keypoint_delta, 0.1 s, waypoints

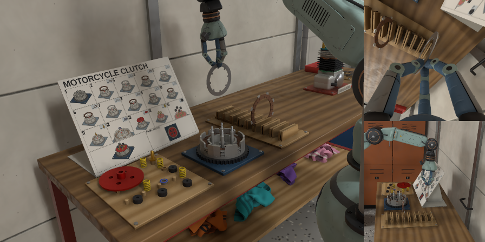R 112 257 1196, 11 99 2, -61 5 79, 0, tips 0 -9 146, 5 4 146, -5 4 146. Base. Camera 1334, -2 37 93, 100 6 0

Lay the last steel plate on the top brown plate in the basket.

R511502486489496459483501472t500516491i483489487m518488487 B500500500
